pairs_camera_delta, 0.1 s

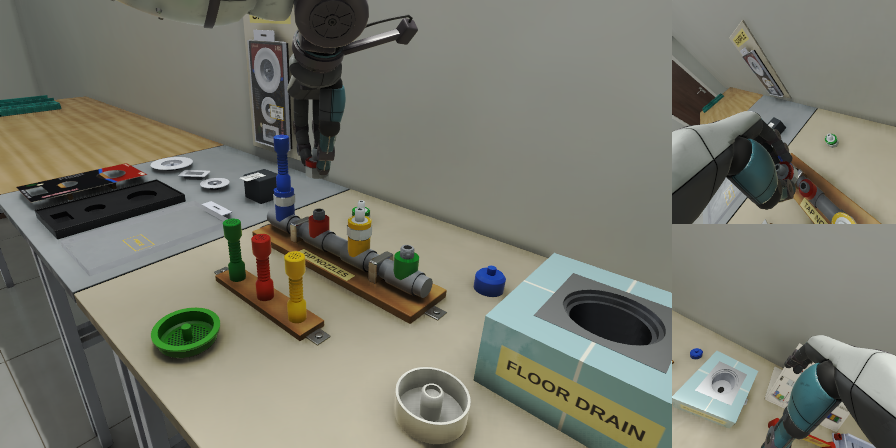R 310 -76 214, 0 90 43, 77 -27 57, 119, tips 21 -14 152, 30 130 154, 6 130 155. L -27 -105 686, 0 90 44, 34 42 -84, 27, tips 21 -34 153, 34 -80 155, 9 -82 154. Base. Camera 379, 0 -90 -43

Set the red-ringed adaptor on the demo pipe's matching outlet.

R: position x=+0 y=+0 z=+0 | L: position x=+0 y=+4 z=+2 rotation rx=+0.1 ry=-0.2 rz=+0.3 grip=-15 thumb thumb_x=+3 thumb_y=-26 thumb_z=-8 index index_x=-2 index_y=+13 index_z=-4 middle middle_x=-1 middle_y=+12 middle_z=-5 | base forward=+0 left=+0 turn_left=+0.0
